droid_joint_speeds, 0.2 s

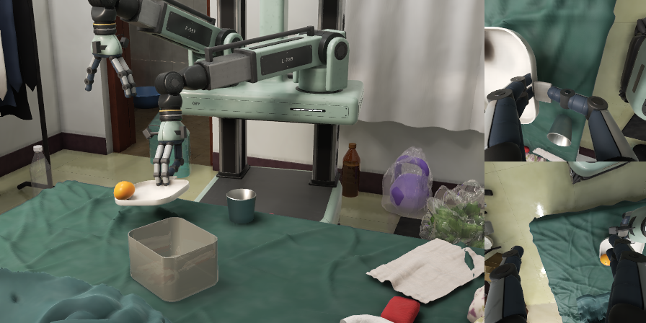R joints 24 112 55 0 -111 -99, 454 -352 288, 0 0 -100, 26 97 0, 126, tips 0 -75 146, 12 74 147, -12 74 147. L joints -39 85 121 -14 -78 31, 529 -147 78, 25 10 -96, -96 18 -23, 22, tips 0 -15 130, 12 -54 150, -12 -54 150. Torso joints 272. Camera 1955 406 647, -92 -23 -33, -25 97 0

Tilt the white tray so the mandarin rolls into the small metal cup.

[0.00, 0.00, 0.000, 0.00, 0.00, 0.00, 0.00, 0.000, 0.000, 0.000, 0.000, 0.000, 0.000, 0.000, 0.000, 0.000, -0.02, 0.06, 0.003, -0.07, -0.14, 0.00, 0.93, 0.000, 0.000, 0.000, 0.000, 0.000, 0.000, 0.000, 0.000, 0.000, 0.000]
